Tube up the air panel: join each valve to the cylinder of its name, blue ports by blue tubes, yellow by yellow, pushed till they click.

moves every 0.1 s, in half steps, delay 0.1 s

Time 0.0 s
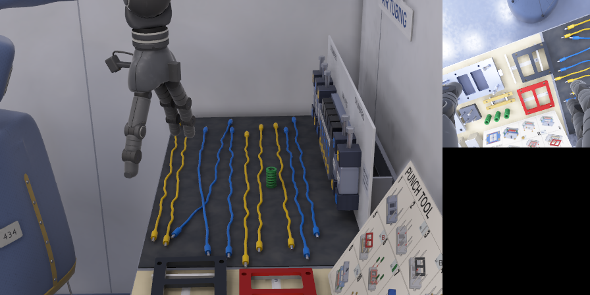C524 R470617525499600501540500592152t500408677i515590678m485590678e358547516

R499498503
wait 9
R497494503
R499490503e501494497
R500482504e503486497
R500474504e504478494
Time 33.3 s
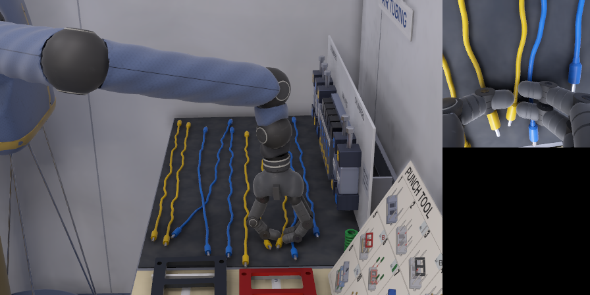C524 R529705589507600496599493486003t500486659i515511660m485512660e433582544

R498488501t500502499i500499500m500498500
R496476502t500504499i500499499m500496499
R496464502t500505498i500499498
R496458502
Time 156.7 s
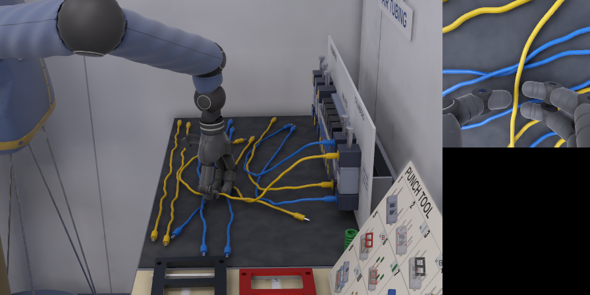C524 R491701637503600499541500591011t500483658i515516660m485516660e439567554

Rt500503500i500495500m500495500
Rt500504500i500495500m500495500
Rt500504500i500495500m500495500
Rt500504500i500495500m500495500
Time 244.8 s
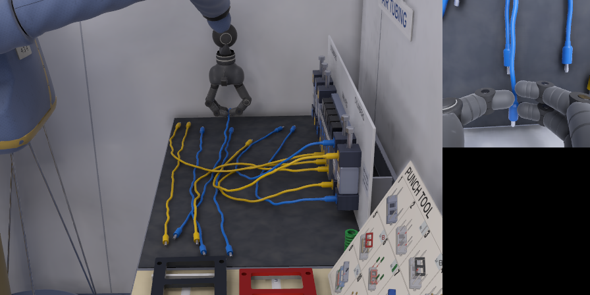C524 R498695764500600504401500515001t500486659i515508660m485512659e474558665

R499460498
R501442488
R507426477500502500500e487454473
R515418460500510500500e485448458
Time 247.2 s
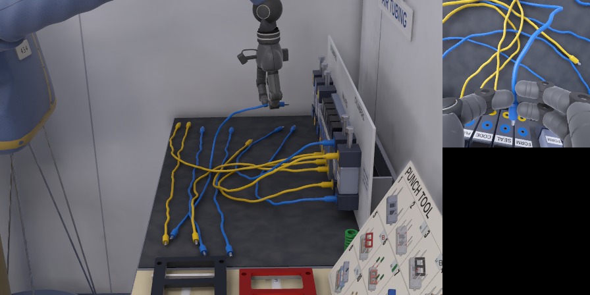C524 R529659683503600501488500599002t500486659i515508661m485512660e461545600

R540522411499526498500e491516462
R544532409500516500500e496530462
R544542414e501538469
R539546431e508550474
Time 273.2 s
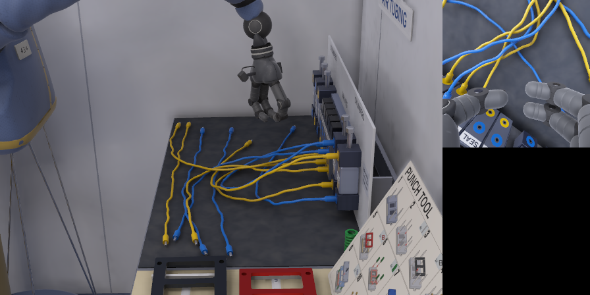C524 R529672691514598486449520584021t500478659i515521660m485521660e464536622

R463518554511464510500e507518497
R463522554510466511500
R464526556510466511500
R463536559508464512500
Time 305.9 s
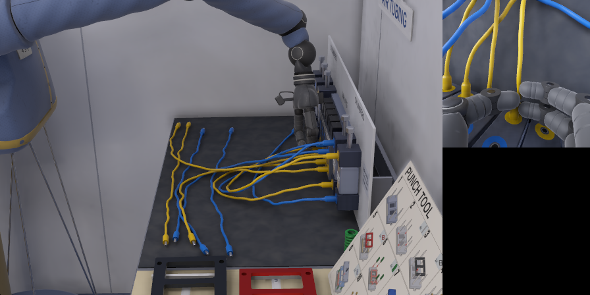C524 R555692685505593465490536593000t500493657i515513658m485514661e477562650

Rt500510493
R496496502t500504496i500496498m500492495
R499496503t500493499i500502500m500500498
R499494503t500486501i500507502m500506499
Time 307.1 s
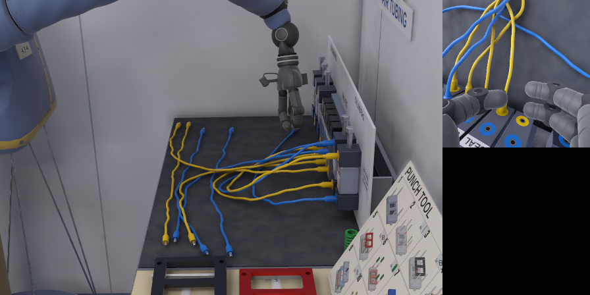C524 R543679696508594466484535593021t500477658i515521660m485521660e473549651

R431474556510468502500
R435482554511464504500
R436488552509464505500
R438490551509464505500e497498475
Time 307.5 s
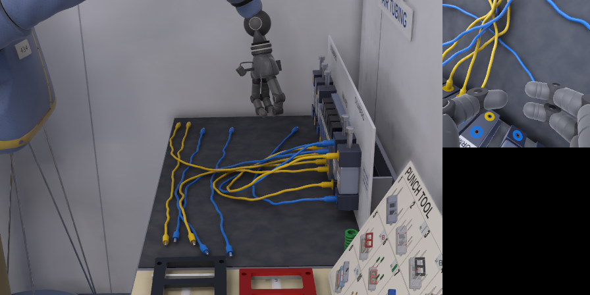C524 R527674709514596476458528587021t500477658i515521660m485521660e468538646

R439494550509466505500
R442498547508466507500
R445498548508464507500
R445500548508464507500
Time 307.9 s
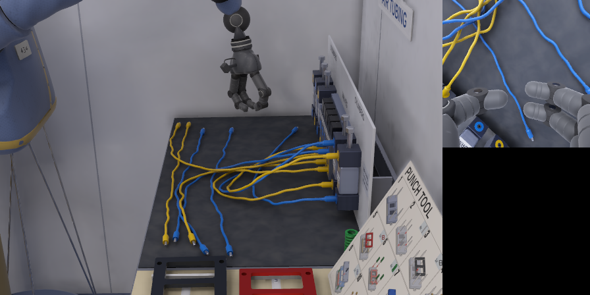C524 R516674718515598485438522576021t500477658i515521660m485521660e467537642

R444502546508466507500
R443504544508466507500e501500497
R444506546506464508500
R443508548506464508500
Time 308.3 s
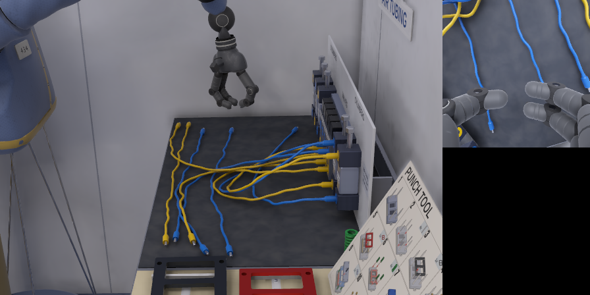C524 R504675728513599494419515557021t500477658i515521660m485521660e467536641

R443510548506466508500
R440512547504466509500
R438516551504464509500e506512522
R435520554504464509500e506514532
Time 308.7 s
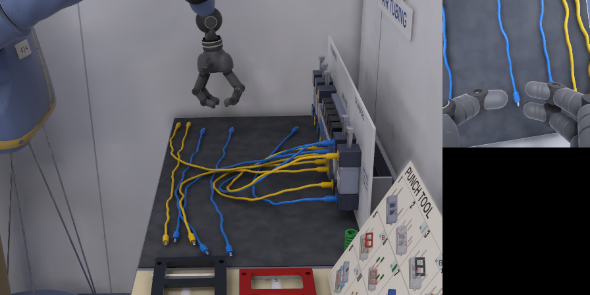C524 R489678740507600501405507531021t500477658i515521660m485521660e467537646

R432524558502466510500e509520538
R428532560502472508500e512528545
R427538560501478506500e512532554
R434540553502488504500e510532550
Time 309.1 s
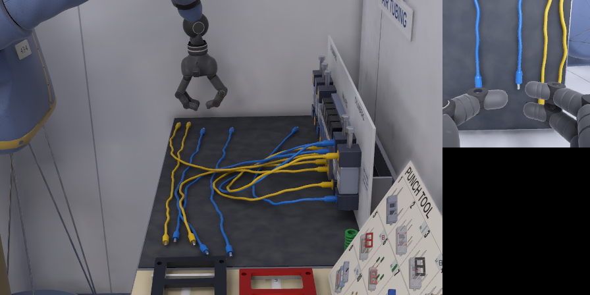C524 R474685753501600503400501509021t500477658i515521660m485521660e469541657

R447542542
R463538530
R476534520
R487528510
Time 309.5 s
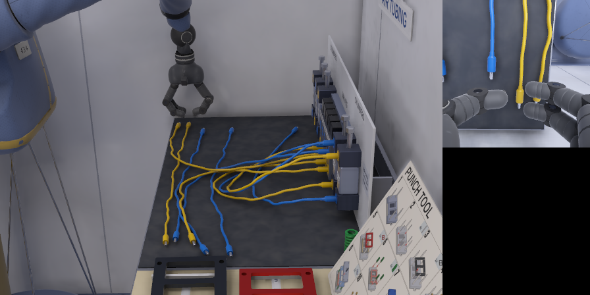C524 R466693759500600503400500508021t500477658i515521660m485521660e471547664

R494520505
hold
R496502502
hold
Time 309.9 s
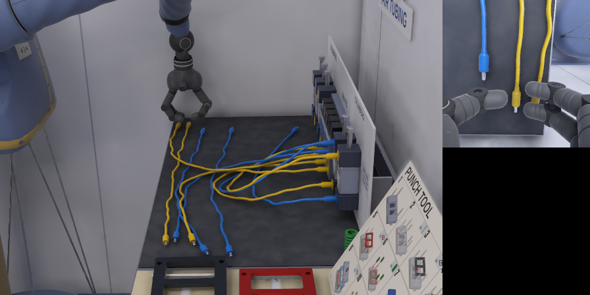C524 R465697760500600504400500508021t500477658i515521660m485521660e472550666

R498498501
R499498503
R498506510500498500500
R496512520
R496518520500498500500
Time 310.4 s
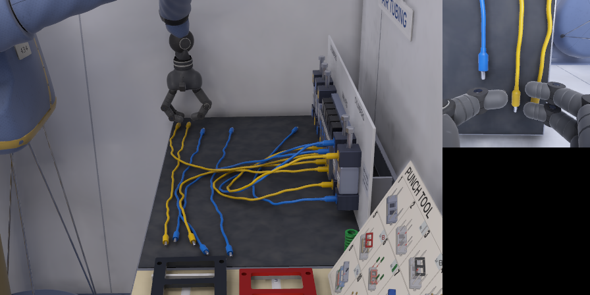C524 R465698761500600504400500508021t500477658i515521660m485521660e472551667

R497520512
R498520505
R501514502e502510508
R513506500500502500500
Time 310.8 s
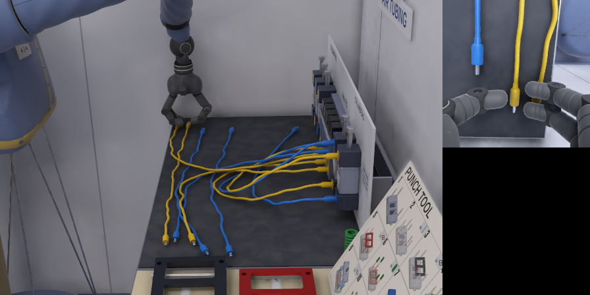C524 R464702764500600504400500507021t500477658i515521660m485521660e473555670

R524502500500506500500
R530502499500508500500
R532498498499508498500
R534496497499506498500
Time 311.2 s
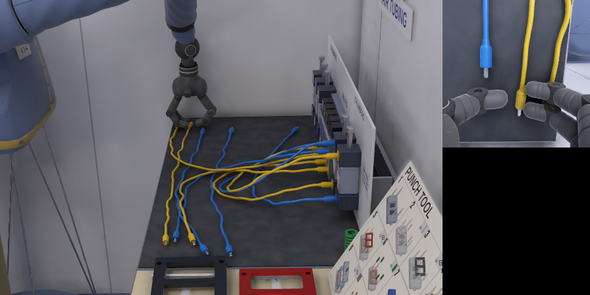C524 R470703763500600504401499511021t500477658i515521660m485521660e473556669

R529498495500506500500
R507504486
R485510476
R483508483
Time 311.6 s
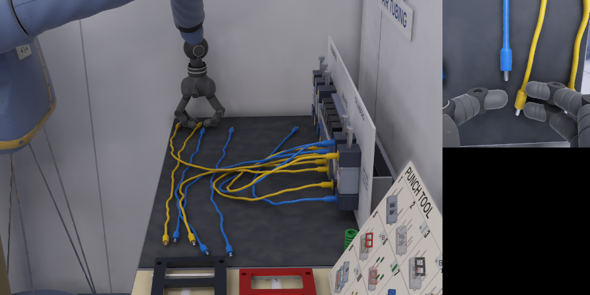C524 R474704761500600504401499514021t500477658i515521660m485521660e474557666

hold
R496498502
hold
hold
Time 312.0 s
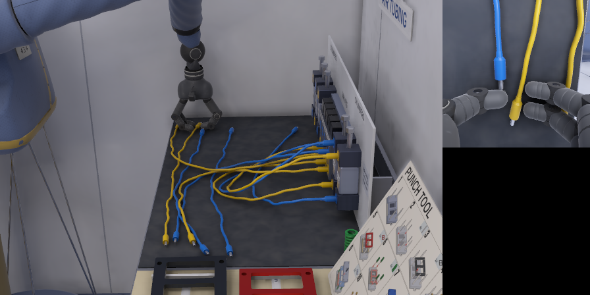C524 R473705759500600504401500514021t500477658i515521660m485521660e474558665

hold
hold
R493498499500514500500e501500497
R490498498500526500500
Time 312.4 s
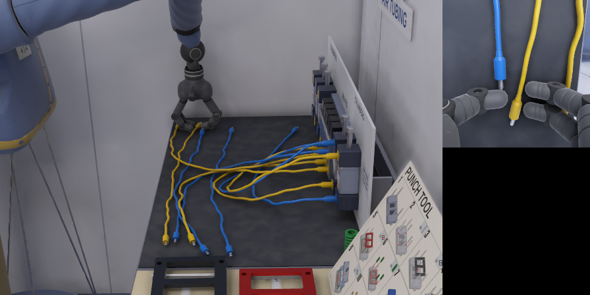C524 R473705759500600504401499514021t500477658i515521660m485521660e474558665

R493498499499518498500
hold
R498498501
R498498501500500500500
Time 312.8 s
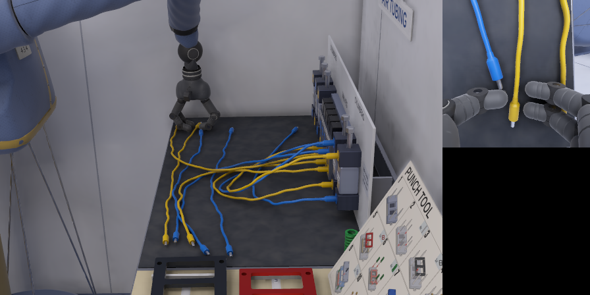C524 R471705759501600503403500526021t500477658i515521660m485521660e474558665

Rt500505500i500496500m500496500
R498500501i500495500m500495500
Rt500505501i500495500m500495500
R498502501t500503500i500495500m500495500
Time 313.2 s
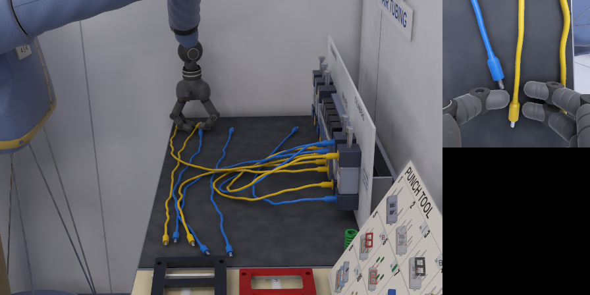C524 R471705759501600503403500526015t500481658i515518660m485518660e474558665

Rt500503500i500495500m500495500
R498500501t500503500m500495500
Rt500504500i500496501m500495500
R498498501t500504500i500496501m500501500
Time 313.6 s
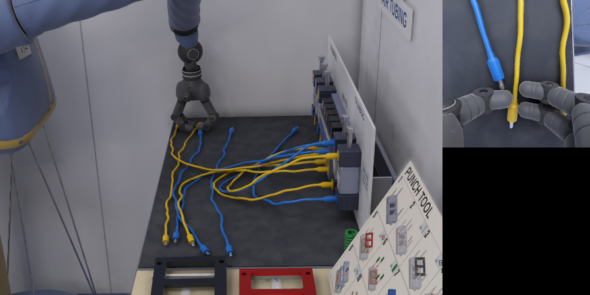C524 R471705759501600503403500526006t500484659i515512659m485513660e474558665

R498496501t500499500i500496501m500501500
R498490501i500495500
R499484503t500499499i500494499
R499474503i500494499
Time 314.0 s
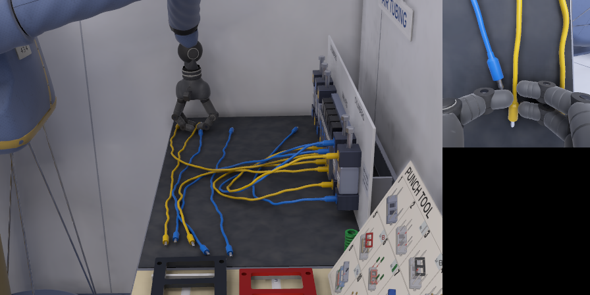C524 R471704759501600503403500526005t500484659i515509661m485514661e474557665

R498466501t500503499i500499499m500498499
R498460501t500505498i500498498m500496498
R496460502t500507496i500497497m500495497
R496474502
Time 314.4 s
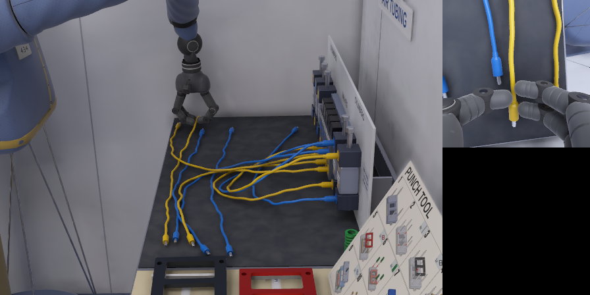C524 R471698759501600503403500526003t500484659i515507661m485513660e473553663

Rt500506497
hold
hold
hold
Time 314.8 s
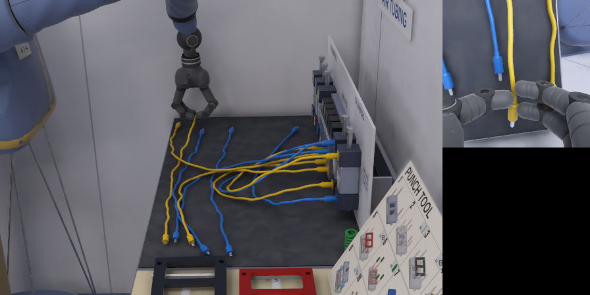C524 R471695759501600503403500526001t500485659i515507660m485512659e473551663

R512484501
R524470500
R536456497e491474486
R546448494500502500500e489468485
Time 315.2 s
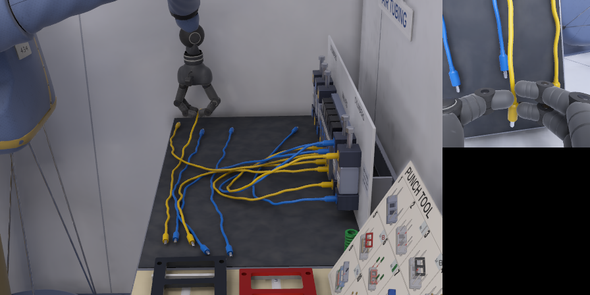C524 R474692759501600503404500526001t500486659i515507660m485512659e472550662

R559438490498514496500e488466484
R563436484497524493500e488466484
R561442480497532493500e490474487
R555450477496534491500
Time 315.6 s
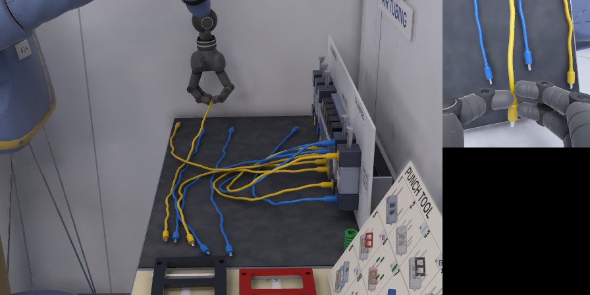C524 R488678756504600502408503538001t500486659i515507660m485512659e469540657

R552458474496534491500
R548464471494534492500
R547470467494534492500
R543476465493534490500
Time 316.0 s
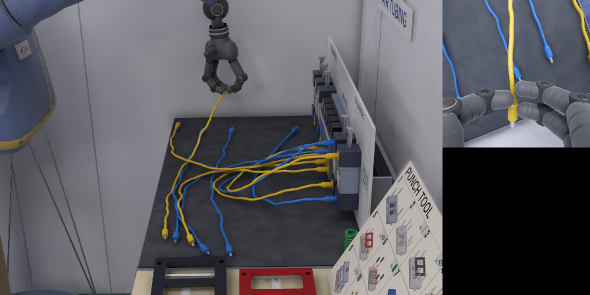C524 R500670749510599497421510560001t500486659i515507660m485512659e467537655

R543482460491534491500e496492506
R541488459492534493500e498496510
R539492460492534493500
R539496456490534493500
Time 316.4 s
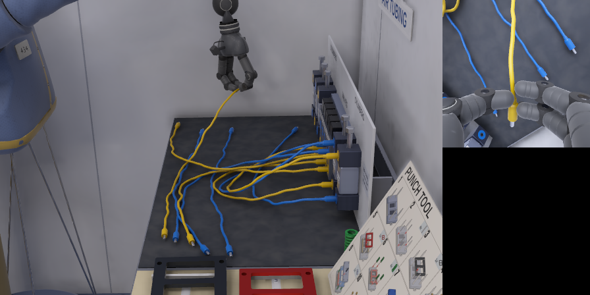C524 R510667740514598489440517578001t500486659i515507660m485512659e467535655

R536502455491534495500
R535506453491534495500e506514513
R535512453489534496500e497498528
R535516451489534496500t500503499i500497499m500498500e495496533
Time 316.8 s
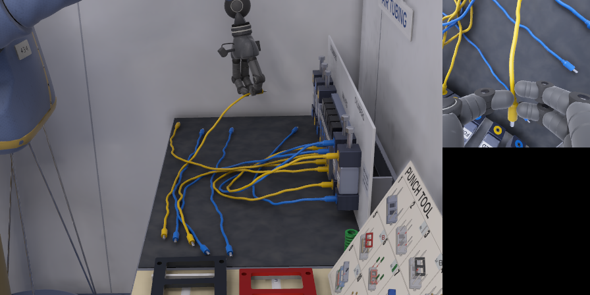C524 R517667730513597480460523589001t500486659i515507660m485512659e467537656

R536518450489534496500
R539524447489532496500t500504498
R542532443490532498500m500497499
R545540440490532498500
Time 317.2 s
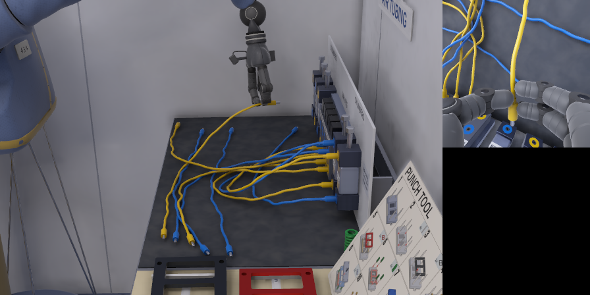C524 R526672718509595470484531594002t500485659i515507661m485512660e468539660

R549546440493522499500
R553550443495512498500e519550502
R550548450e516546501
R545542464e514544502
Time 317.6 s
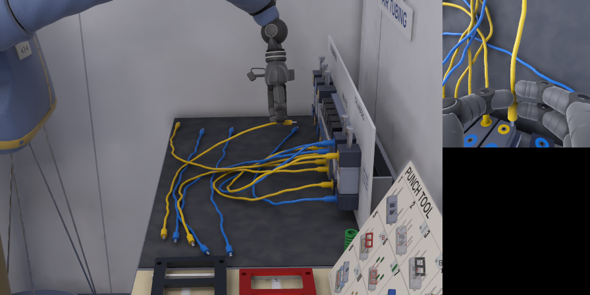C524 R539684703503593464501536593002t500485659i515507661m485512660e473552660

R537534476e511540506
R530524484
R521518493
R515512495
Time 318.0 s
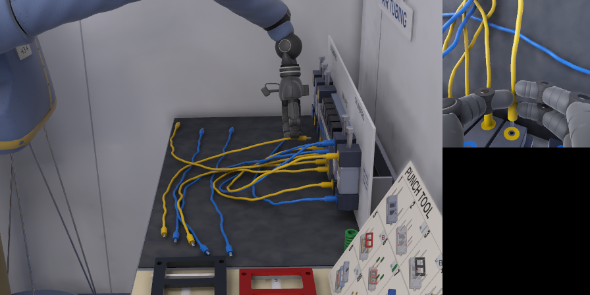C524 R546691698503593464501536593002t500485659i515507661m485512660e475557661

hold
hold
hold
hold
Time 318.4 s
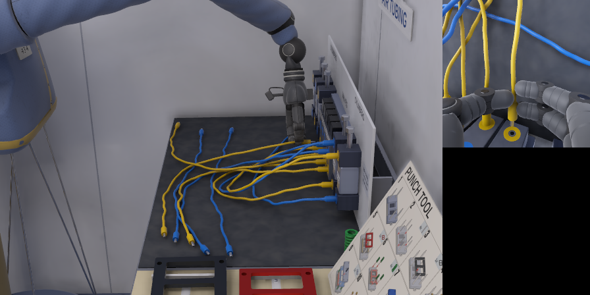C524 R548693697503593464501536593002t500485659i515507661m485512660e475559661

R504494505500498500500
R511490506
R511492504
R507496501
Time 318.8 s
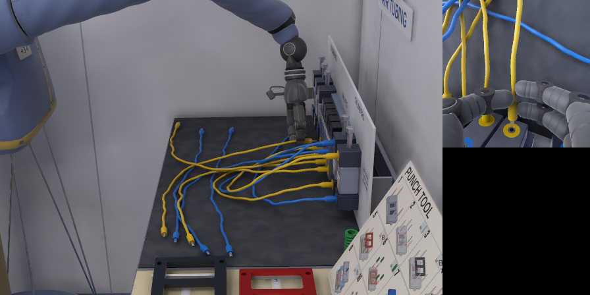C524 R549692698504593464500536593002t500485659i515507661m485512660e475559662

R506498499
R504502500
R504504500
R504502500
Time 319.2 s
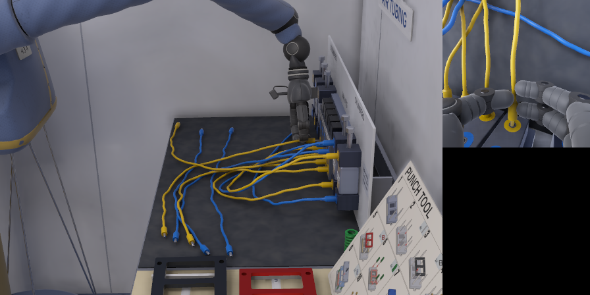C524 R551692697504593464500536593002t500485659i515507661m485512660e475560663

R504500500
R503500503i500496498
R503498503t500505497
Ri500495497m500496498
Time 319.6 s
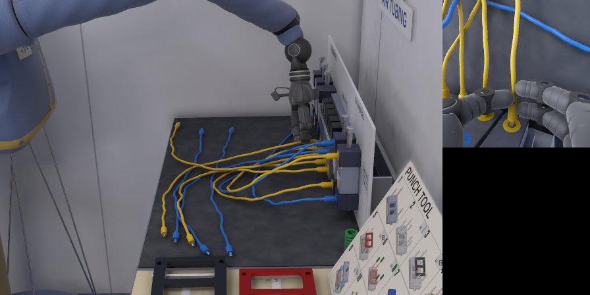C524 R553693698504593464500536593002t500485659i515508661m485511660e475561664

Rt500506497
hold
hold
R506494499t500507496i500494497m500495498
R510494498
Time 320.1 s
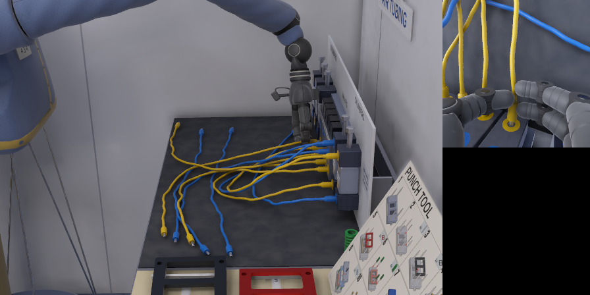C524 R553693698504593464500536593001t500486659i515507661m485511660e475561664

R513494499t500508495i500493496m500494497
R513496499
R515494500t500509495i500493496m500493497
R518496501i500493496
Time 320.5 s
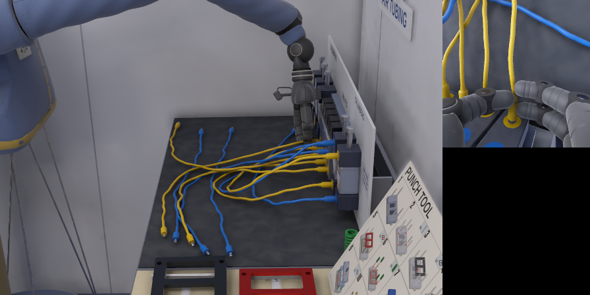C524 R554693697504593464500536593000t500487658i515506660m485511660e476562665

R522496499t500509495i500492496
R523496498t500510494i500492495m500492496
R517496499i500492495m500491496
R520496500t500511494i500492495
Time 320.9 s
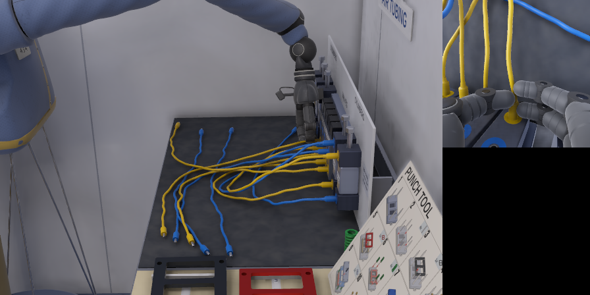C524 R556693697504593464500536593000t500487659i515506660m485511660e476564666

hold
Rt500512493i500491494m500490495
hold
hold
R511496499t500513492i500490494m500489495
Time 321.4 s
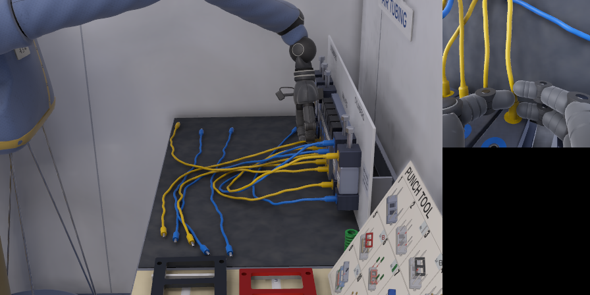C524 R556693697504593464500536593000t500487659i515505660m485511660e476564666

R505498502
R499498503500500500500
R495498503
R494498501
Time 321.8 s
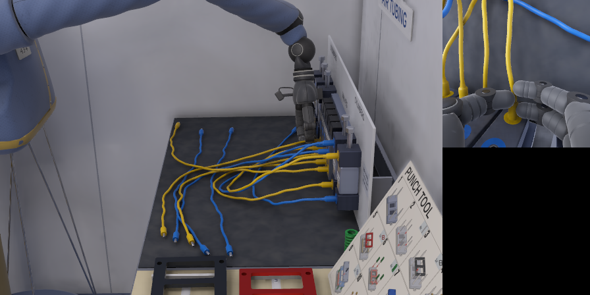C524 R555693697505593464500536593000t500487658i515505660m485511659e476563665

hold
hold
R496498502t500511494i500493495m500492496
R499498503t500503497i500502498m500499498
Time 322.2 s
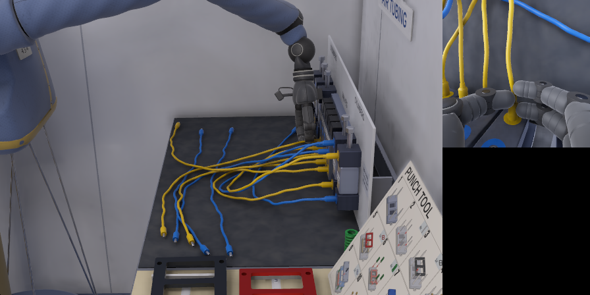C524 R555693697504593464500536593000t500487658i515505660m485511659e476562664

R499496503t500494500i500512500m500507500e500506515
R497492503t500491500i500514500m500509500
R487482506t500491501i500513500m500510501
R473470508t500495500i500507500m500505501
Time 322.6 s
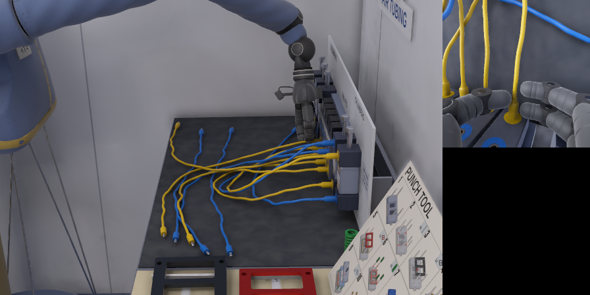C524 R555692698504593464500536593014t500480658i515517660m485517659e475561665

R460454508t500499500i500502500
R449440504
R439432487503506501500
R431432466504516500500e483442435
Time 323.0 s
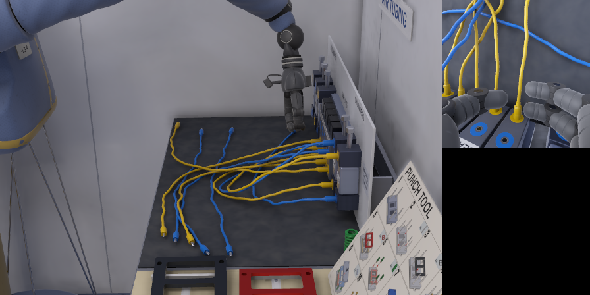C524 R546682698505593465500536593021t500478658i515521660m485521660e473552660

R434442443505526502500e482450418
R437454430507532501500e477448416
R442470419510534502500e476460405
R450478415509536500500e480480395
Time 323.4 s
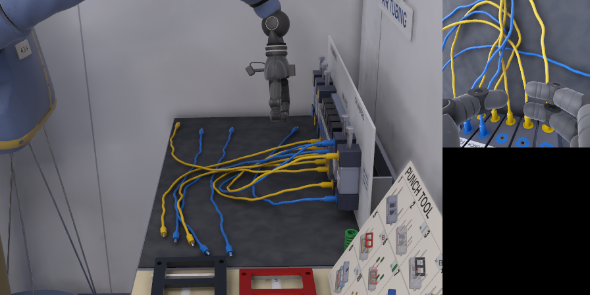C524 R532671685499595469519531593020t500478659i515520660m485521660e468539642

R457486416509538500500e484500389
R461492417509538500500e482506389
R465498419508536498500e478512391
R466500421507536497500e475514393
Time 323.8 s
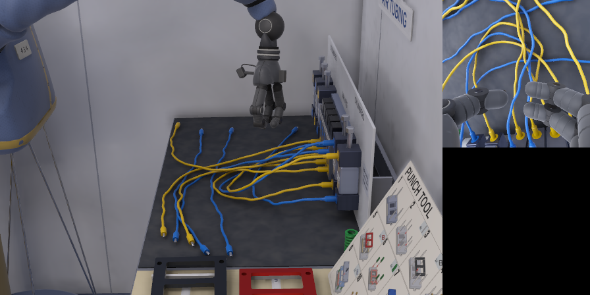C524 R523669667493597477544524587020t500478659i515520660m485521660e463535618

R468502422507536497500e472518396
R471502423507536497500e468520398
R471506423506536495500e463522400
R473508422506536495500e459524402
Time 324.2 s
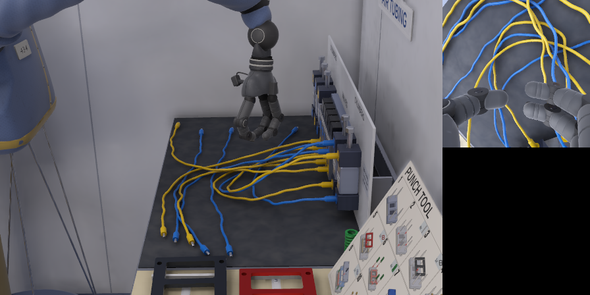C524 R516670650491598485567517573020t500478659i515520660m485521660e455538594

R474510420506536493500e458528405
R474512420506536493500e456540399
R474514420506536493500e452546401
R475518417506534493500e447540410
